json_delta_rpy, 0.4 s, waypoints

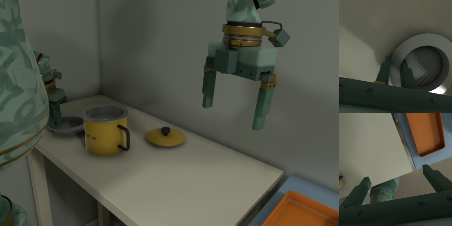R 416 -228 246, 0 0 -100, 0 -100 0, 110. L 258 401 27, 18 10 -98, 53 -85 1, 20. Base. Camera 42 -514 417, 58 73 -37, 79 -61 6

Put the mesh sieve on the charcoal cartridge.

{"right": {"position": {"x": 0.0, "y": -0.1, "z": 0.2}}, "left": {"position": {"x": 28.1, "y": -55.3, "z": 122.3}, "rotation": {"roll": -0.1, "pitch": 0.1, "yaw": -10.5}, "grip": 0.00}, "base": {"forward": 0.0, "left": -0.2, "turn_left": 0.0}}
